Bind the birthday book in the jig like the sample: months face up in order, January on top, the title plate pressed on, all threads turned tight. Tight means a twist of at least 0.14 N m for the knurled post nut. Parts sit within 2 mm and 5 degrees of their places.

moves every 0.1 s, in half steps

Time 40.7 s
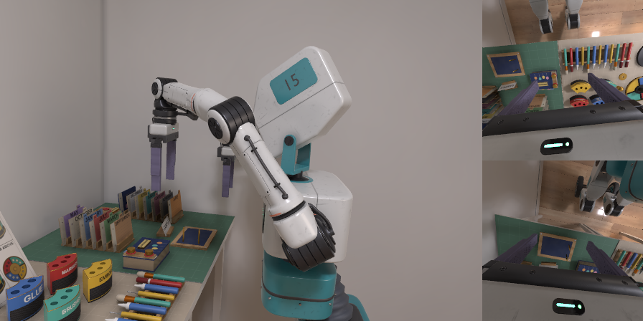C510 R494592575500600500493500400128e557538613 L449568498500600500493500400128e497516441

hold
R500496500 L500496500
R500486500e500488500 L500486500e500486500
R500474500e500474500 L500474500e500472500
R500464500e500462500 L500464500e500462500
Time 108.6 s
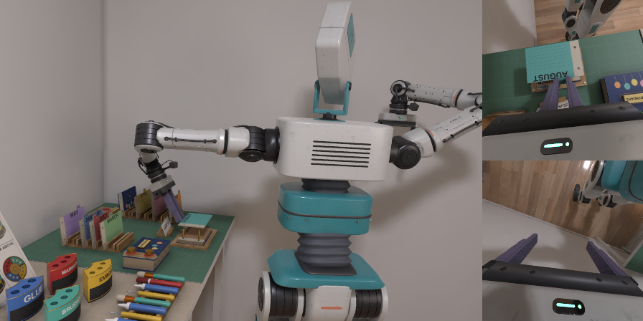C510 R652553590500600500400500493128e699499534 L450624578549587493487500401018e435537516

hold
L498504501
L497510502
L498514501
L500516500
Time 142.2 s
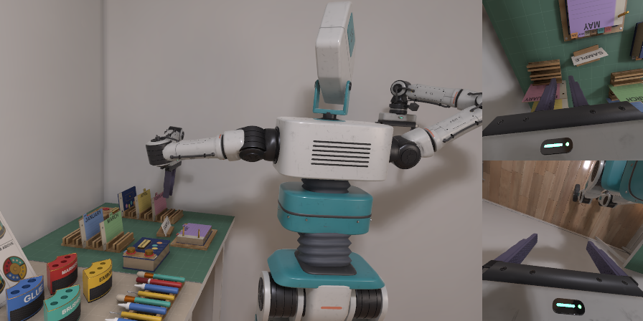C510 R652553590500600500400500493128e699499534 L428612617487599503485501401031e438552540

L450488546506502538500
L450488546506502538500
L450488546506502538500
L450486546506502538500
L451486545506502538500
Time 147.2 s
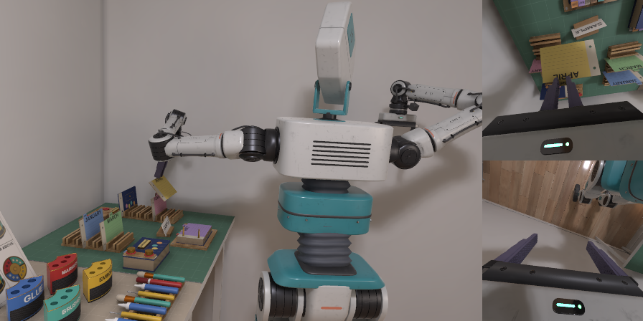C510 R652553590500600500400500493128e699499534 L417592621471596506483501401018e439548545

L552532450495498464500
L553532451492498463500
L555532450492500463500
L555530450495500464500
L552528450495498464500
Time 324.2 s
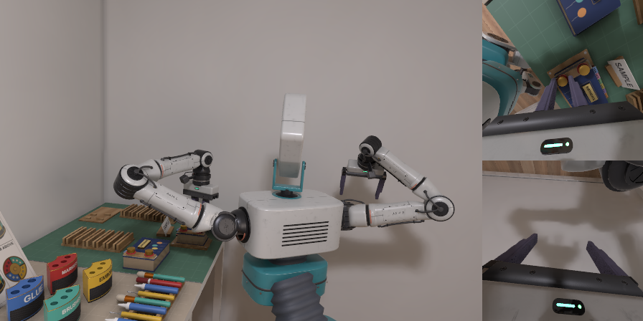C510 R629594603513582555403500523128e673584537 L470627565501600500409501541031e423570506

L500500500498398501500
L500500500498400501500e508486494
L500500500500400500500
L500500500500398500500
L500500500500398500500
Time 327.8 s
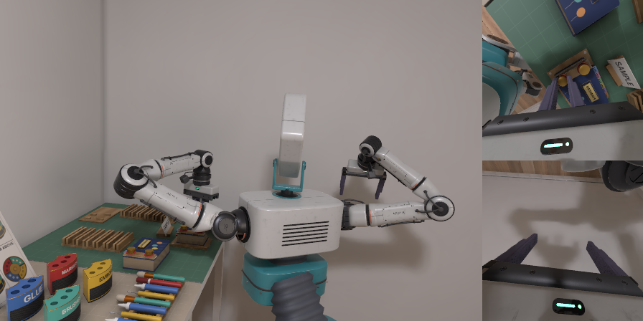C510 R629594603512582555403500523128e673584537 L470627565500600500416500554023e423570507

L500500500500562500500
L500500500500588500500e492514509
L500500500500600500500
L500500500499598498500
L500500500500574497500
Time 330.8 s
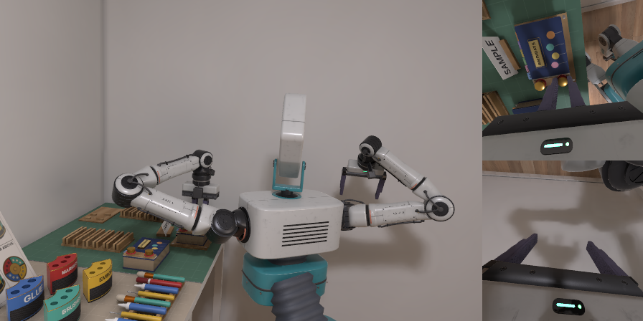C510 R629594603513582555403500523128e673584537 L470627565500600500596500474024e419579512

L500500500500582500500e495512509
L500500500500552500500
hold
hold
L500500500500502500500
L500500500500502500512
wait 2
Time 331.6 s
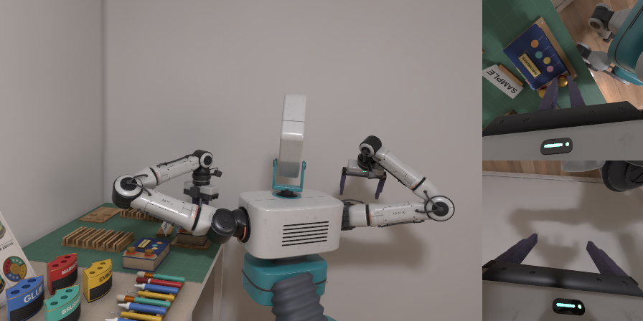C510 R629594603512582555403500523128e673584537 L470627565500600500584500446024e418580513

hold
hold
hold
hold
hold
L500490500500488500500
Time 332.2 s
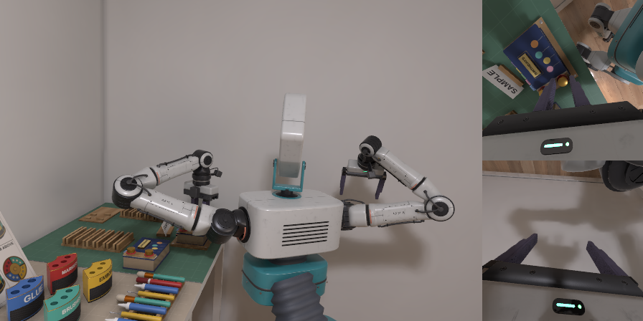C510 R629594603512582555403500523128e673584537 L470627565500600500584500445036e418580513

L500478500500470500500
L500474500500450500500
L498478501500430500500
L496484501500412500500
L490488500500400500500e504492489
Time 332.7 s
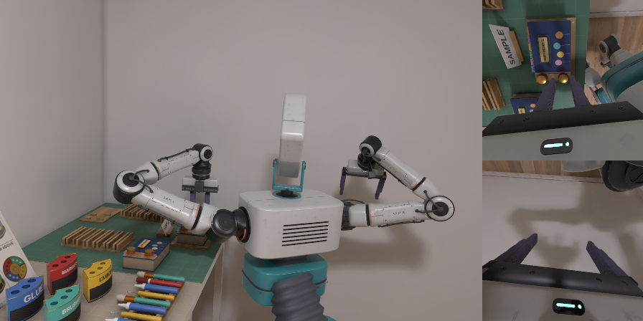C510 R629594603513582555403500523128e673584537 L469621565500600500600500507036e420576512

L484494502500394500500e503498490
L480500503500394500500e501502489
L475500504500394500500e502502486
L472500504498394501500e500502487
L472500504500394503500e500502487
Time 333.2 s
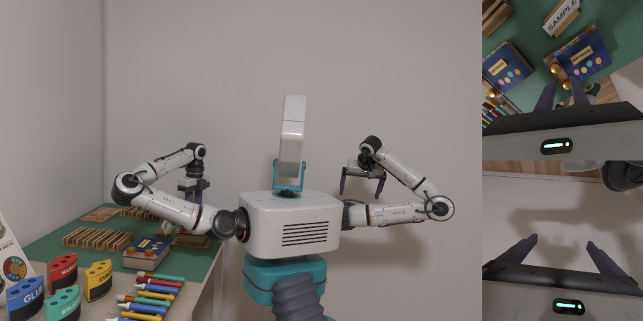C510 R629594603513582555403500523128e673584537 L463621566500600500546500589036e420576508

L472500504501394502500e500504487
L475500504500394500500e500504487
L475500504500394500500e501502489
L478500504500394503500e501498489
L484500502500394503500e502496493
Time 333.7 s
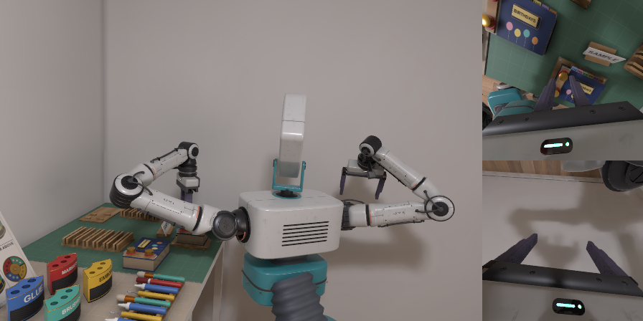C510 R629594603512582555403500523128e673584537 L456621567500600500448500586036e421577505

L491500502500394500500e502496493
L494500502500394500500e504494492
L497500500500394500500
L500500500501394502500
L500498500501394502500e505490496
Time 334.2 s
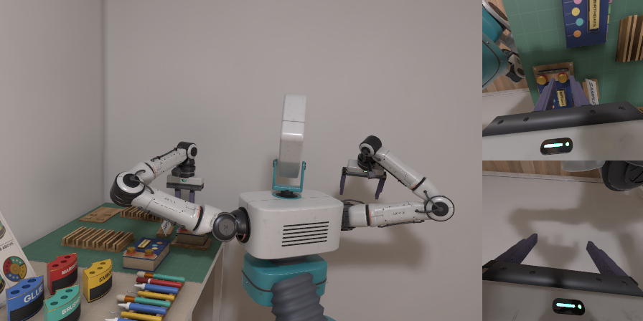C510 R629594603513582555403500523128e673584537 L455621567500600500400500501036e422575503

L500500500500394500500
L500500500500394500500
L502500499500394500500
L500500500500392500500e506490495
L500500500500392500500
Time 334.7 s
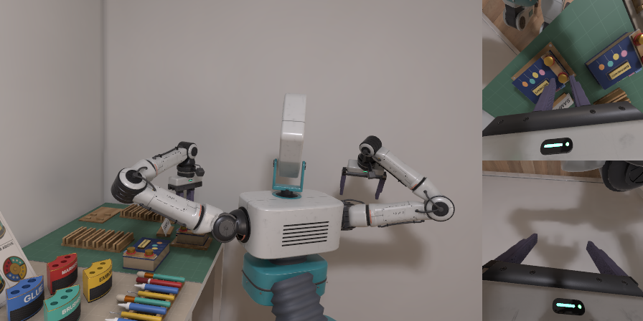C510 R629594603513582555403500523128e673584537 L455621567500600500447500415036e424572501

L500500500500394500500
L500500500500396500500e508488491
L500500500500406500500
L500500500500420500500
L500498500501440502500
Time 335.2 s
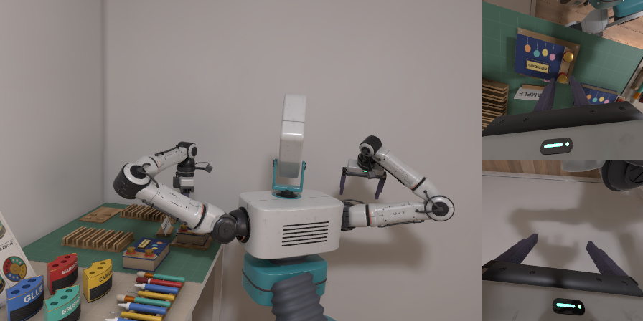C510 R629594603513582555403500523128e673584537 L455621567500600500531500405036e426568499

L500500500501458502500
L500500500500478500500
L500500500
hold
hold
hold
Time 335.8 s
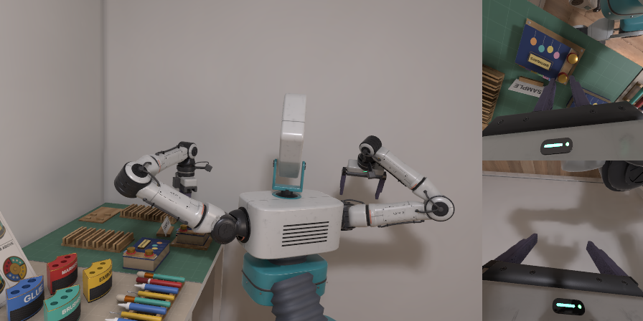C510 R629594603513582555403500523128e673584537 L455621567500600500544500410036e427566498

L500512500e491512502
L500526500
L500528500
L500522500502502499500
L500514500
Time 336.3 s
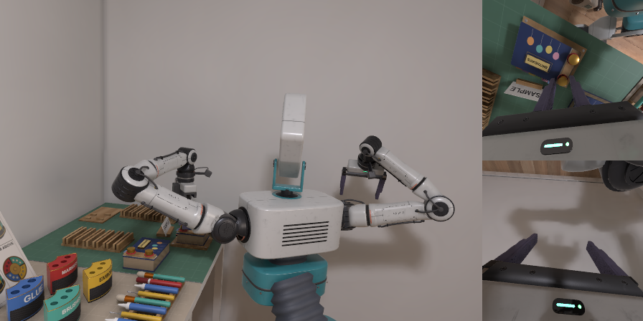C510 R629594603512582555403500523128e673584537 L455627567500600500543500410036e425570499

hold
hold
L500498500500500500483
hold
hold
hold
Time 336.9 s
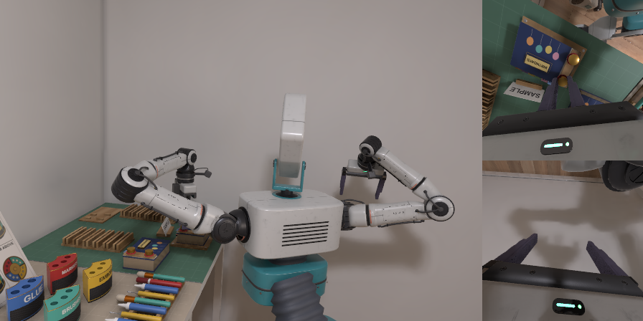C510 R629594603512582555403500523128e673584537 L455627567500600500543500410024e425570498

hold
hold
L500500500500500500494
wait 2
L500500500500546500500
L498500501500592500500
L498500501500606500500
L498500501500606500500e489518509
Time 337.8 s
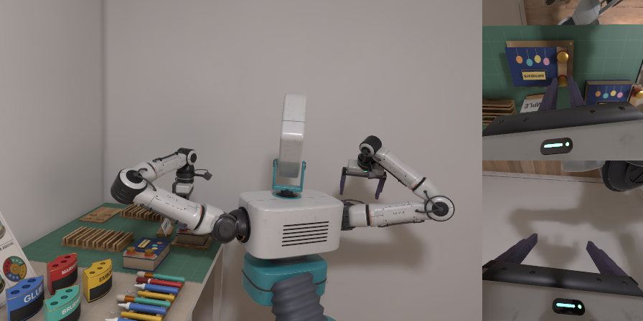C510 R629594603512582555403500523128e673584537 L455627567500600500490500401024e424572499

L498500501500608500500
L498500501500608500500
L498500501500608500500
L498500501500608500500
L498500501500608500500e490516507
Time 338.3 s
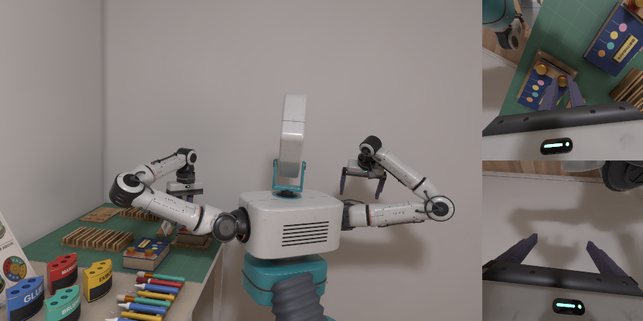C510 R629594603512582555403500523128e673584537 L455627567500600500409500458024e422575501

L498500501503608500500
L498500501502608499500
L498500501500608500500
L500500500500608500500
L500500500500608500500
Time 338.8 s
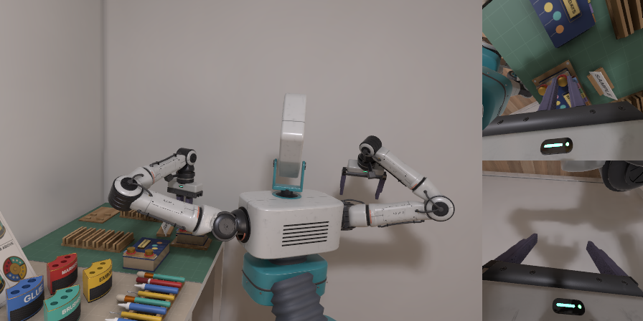C510 R629594603512582555403500523128e673584537 L455627567500600500417500556024e421578503

L500500500500608500500e495510506
L500500500500608500500
L500500500500608500500
L500500500500608500500
L500500500500608500500e495512506
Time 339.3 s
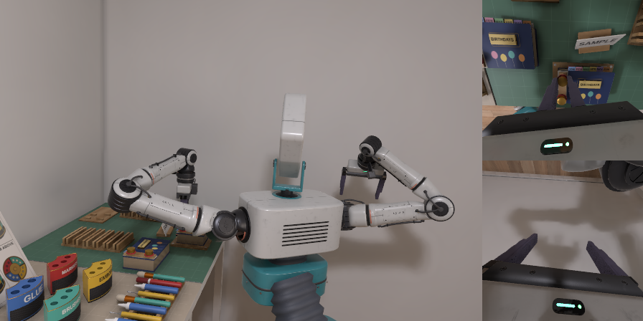C510 R629594603512582555403500523128e673584537 L455627567500600500496500600024e420580504

L500500500500608500500
L500500500499608498500
L500500500499608498500
L500500500500608500500
L500500500500608500510
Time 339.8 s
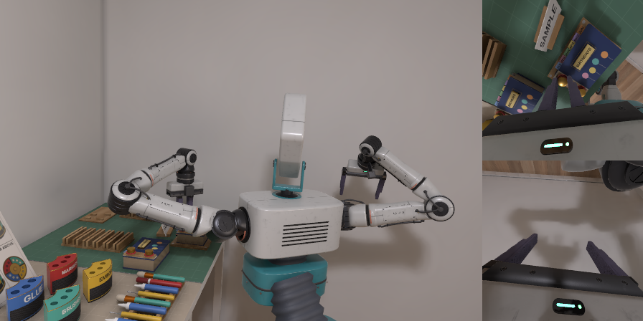C510 R629594603512582555403500523128e673584537 L455627567500600500589500546024e419582505

L500500500500608500507e495512506
L500500500500602500500
L500500500500562500500
L500500500500520500500
hold
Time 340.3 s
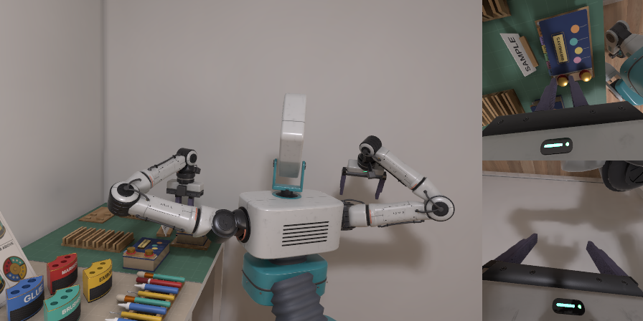C510 R629594603513583555403500523128e673584537 L455627567500600500598500479031e418584506

hold
hold
hold
L500500500500456500500
L500500500500412500500
L500500500500396500500
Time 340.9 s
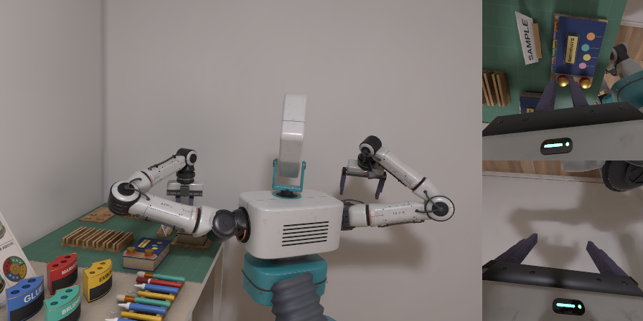C510 R629594603513582555403500523128e673584537 L455627567500600500598500521031e419583505

L500500500500394500500
L500500500500394500500e500498497
L500500500500394500500
L500500500500394500500
L500500500501396502500
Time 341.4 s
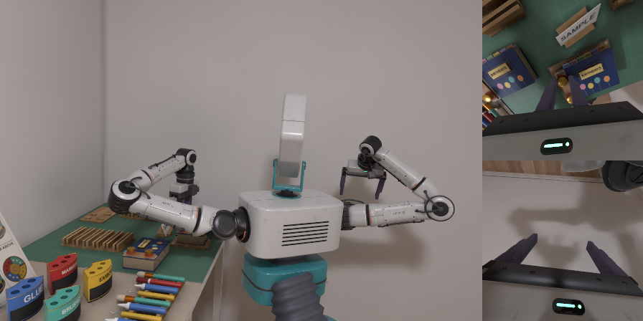C510 R629594603513582555403500523128e673584537 L455627567500600500533500594031e419581504

L500500500501396502500e502498499
L500500500500394500500
L500500500499394498500
L500498500500394500500
L500500500500396500500
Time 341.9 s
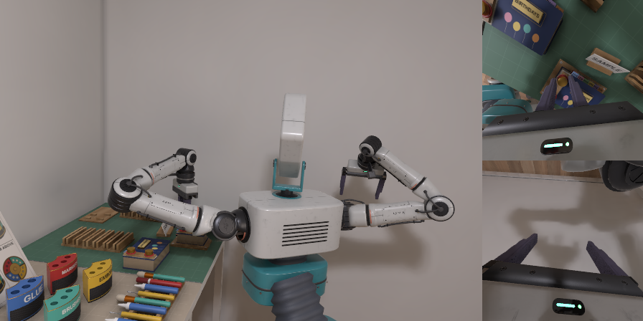C510 R629594603512582555403500523128e673584537 L455627567500600500438500578031e420580503

L500500500500396500500e503494498
L500500500500394500500
L500500500500394500500
L500500500500396500500e503492498
L500500500500396500500
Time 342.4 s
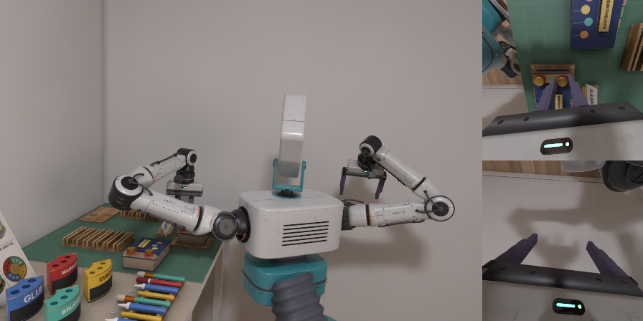C510 R629594603513583555403500523128e673584537 L455627567500600501401500490031e421577502

L500500500500394500500
L500500500500394500500e505492496
L500500500500394500500
L500500500500394500500
L500498500500394500500
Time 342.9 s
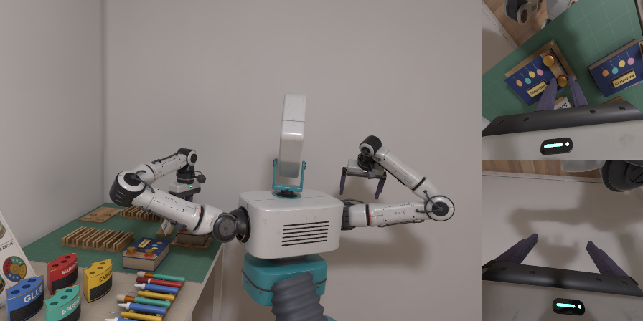C510 R629594603513582555403500523128e673584537 L455627567500600500456500410031e423574500

L500500500500396500500e505492496
L500500500500396500500
L500500500500394500488
L500500500500394500500
L500500500500402500500e508488494
